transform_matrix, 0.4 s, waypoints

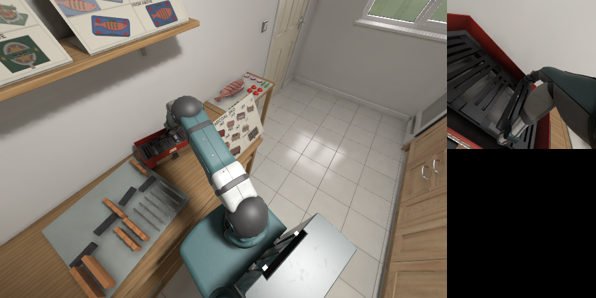R 754 -52 113, 3 -7 -100, 100 -1 4, 96, tips 15 -23 117, 21 113 120, 4 114 121. Base. Head -38 53. Camera -1 127 896, 47 -37 -80, -62 -79 0
matrix: 0.009 0.999 0.035 0.754 0.998 -0.007 -0.067 -0.052 -0.067 0.035 -0.997 0.113; gripper: 0.096; thumb: 0.015 -0.023 0.117; index: 0.021 0.113 0.120; middle: 0.004 0.114 0.121
base: 0.000 0.000 0.000
head: -0.664 0.925

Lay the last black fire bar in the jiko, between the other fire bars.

matrix: 0.009 0.999 0.036 0.751 0.998 -0.006 -0.067 -0.052 -0.067 0.037 -0.997 0.091; thumb: 0.014 -0.014 0.120; index: 0.020 0.099 0.124; middle: 0.004 0.105 0.123
